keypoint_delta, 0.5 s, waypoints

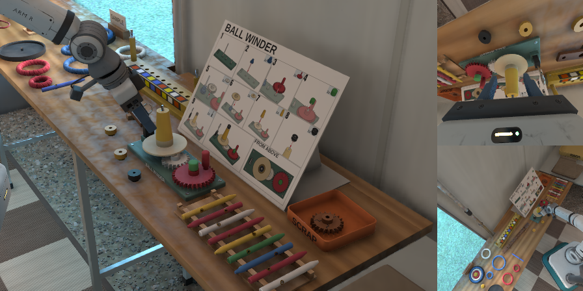R -163 630 1168, 45 88 15, -34 1 94, 58. Base. Camera 745, 0 51 86, 100 0 0

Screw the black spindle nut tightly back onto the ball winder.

R514512467464517507408530449 B500500500
